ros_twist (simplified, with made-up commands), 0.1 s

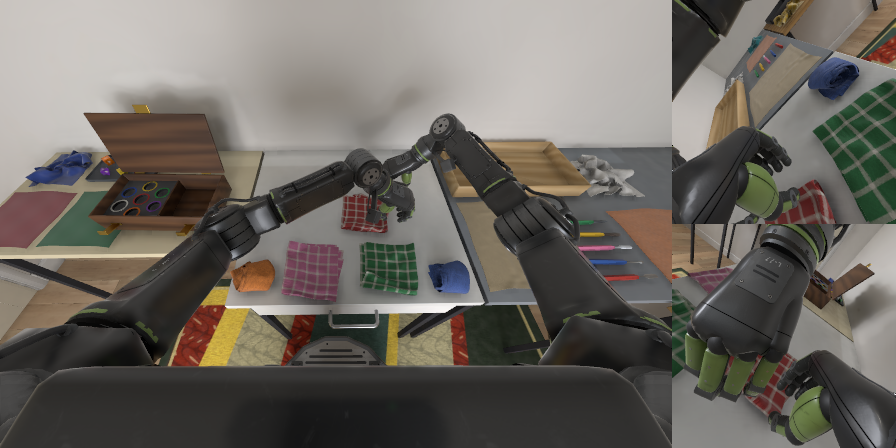R 567 -170 846, -7 0 -100, 0 100 0, 28, tips 15 25 124, 21 69 126, 4 68 125, -13 68 122, -28 71 109. L 477 -163 847, 16 0 -99, 0 100 0, 29, tips 15 -25 124, 21 -69 125, 4 -69 125, -13 -68 122, -27 -71 110. Base. Head 0 55. Camera 96 -2 1361, 57 0 -82, 0 -100 0

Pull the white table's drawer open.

right_twist: {linear: {x: 0.000, y: 0.000, z: 0.000}, angular: {x: 0.00, y: 0.00, z: 0.00}}
right_gripper: {position: 0.028}
right_thumb: {thumb_x: 0.000, thumb_y: 0.000, thumb_z: 0.000}
right_index: {index_x: 0.000, index_y: 0.000, index_z: 0.000}
right_middle: {middle_x: 0.000, middle_y: 0.000, middle_z: 0.000}
right_ring: {ring_x: 0.000, ring_y: 0.000, ring_z: 0.000}
right_little: {little_x: 0.000, little_y: 0.000, little_z: 0.000}
left_twist: {linear: {x: 0.000, y: 0.000, z: 0.000}, angular: {x: 0.00, y: 0.00, z: 0.00}}
left_gripper: {position: 0.029}
left_thumb: {thumb_x: 0.000, thumb_y: 0.000, thumb_z: 0.000}
left_index: {index_x: 0.000, index_y: 0.000, index_z: 0.000}
left_middle: {middle_x: 0.000, middle_y: 0.000, middle_z: 0.000}
left_ring: {ring_x: 0.000, ring_y: 0.000, ring_z: 0.000}
left_little: {little_x: 0.000, little_y: 0.000, little_z: 0.000}
cmd_vel: {linear: {x: 0.000, y: 0.000}, angular: {z: 0.00}}
head: {pan: 0.00, tilt: 0.00}
